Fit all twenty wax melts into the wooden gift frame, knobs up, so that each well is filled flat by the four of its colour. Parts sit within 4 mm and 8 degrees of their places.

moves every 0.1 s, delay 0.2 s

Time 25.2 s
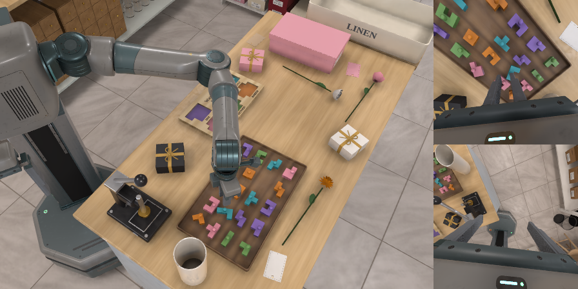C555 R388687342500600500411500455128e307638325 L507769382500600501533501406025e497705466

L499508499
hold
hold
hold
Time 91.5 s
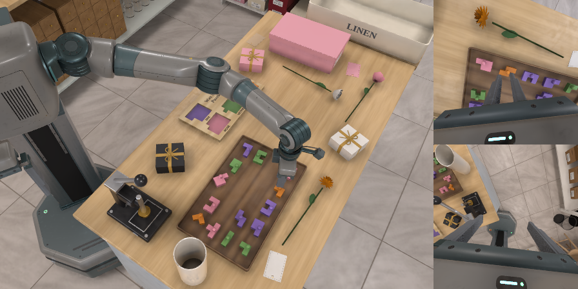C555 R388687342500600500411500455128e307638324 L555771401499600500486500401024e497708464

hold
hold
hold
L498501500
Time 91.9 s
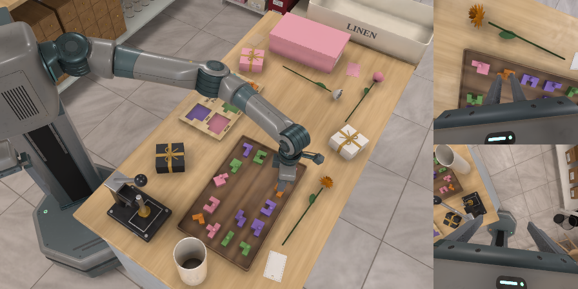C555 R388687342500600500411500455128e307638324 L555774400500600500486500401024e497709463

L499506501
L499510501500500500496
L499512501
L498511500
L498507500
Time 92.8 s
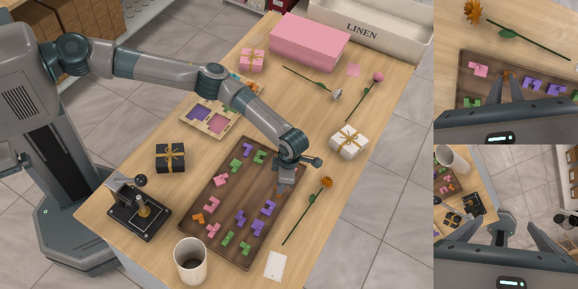C555 R388687342500600500411500455128e307638324 L555779400500600500486500401020e496711463

hold
hold
L498499501500500500495
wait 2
L498492501
L498485501
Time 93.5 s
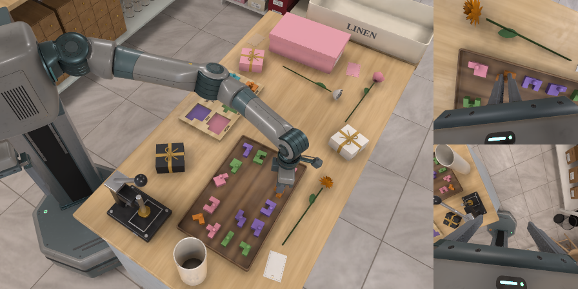C555 R388687342500600500411500455128e307638324 L555779400500600500486500401012e496711463

L499472501
L498461502
L497449510
L495444520
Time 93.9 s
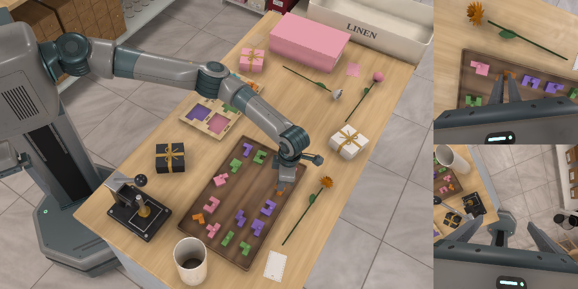C555 R388687342500600500411500455128e307638324 L555773400500600500486500401012e497708463

L493450537
L490462551
L488477563
L486489569
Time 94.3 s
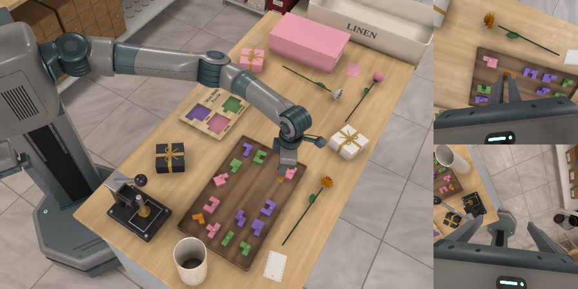C555 R388687342500600500411500455128e307638324 L554757410500600500486500401012e498703474

L486495571
L485497571
L486497571
L486497571
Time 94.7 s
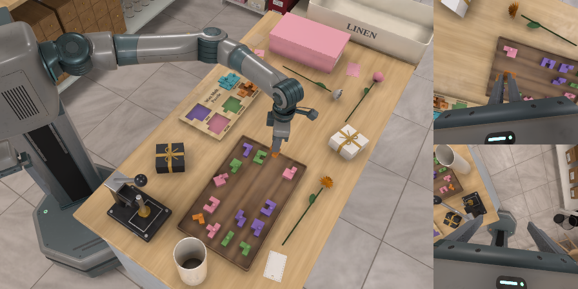C555 R388687342500600500411500455128e307638324 L550755432500600500486500401012e495697497

L486498571
L486498572500501500500e474462554
L486498572e472462549
L486498572
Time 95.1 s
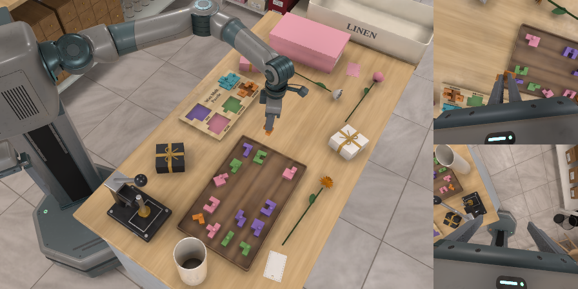C555 R388687342500600500411500455128e307638324 L546755454500600500486500401012e487684517

L486499572
L486498571
L486498571
L486498572
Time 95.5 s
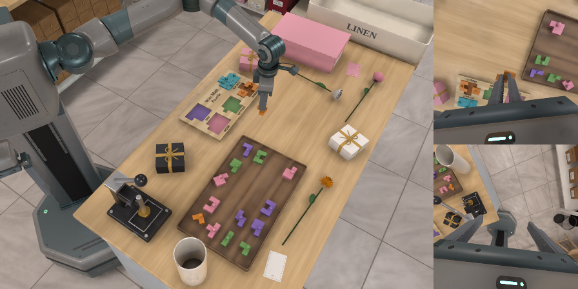C555 R388687342500600500411500455128e307638324 L542755477500600500485500401012e477672532

L487500571e471484529
L487503568
L488512560
L490521551
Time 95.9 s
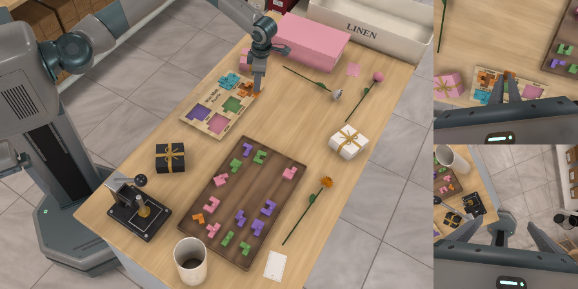C555 R388687342500600500411500455128e307638324 L538755500500600499485500401012e467665542

L492529537
L495532524
L497531513
L498527507
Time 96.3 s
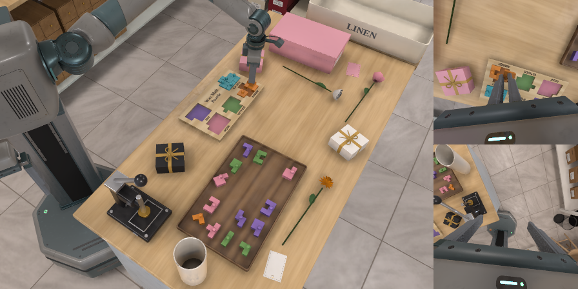C555 R388687342500600500411500455128e307638324 L536764513500600499485499401012e463665546

L498520503
L498513501
hold
hold
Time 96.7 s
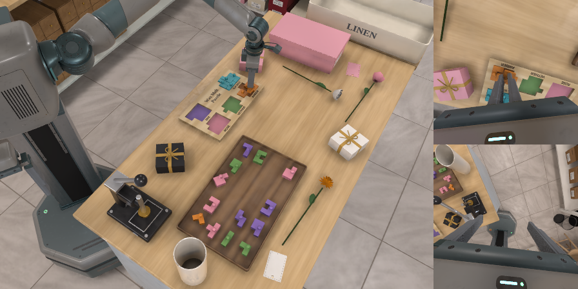C555 R388687342500600500411500455128e307638324 L536771515500600500485500401012e464667545

hold
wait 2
L499500501500499500500
L499501502500498500500
L499503502
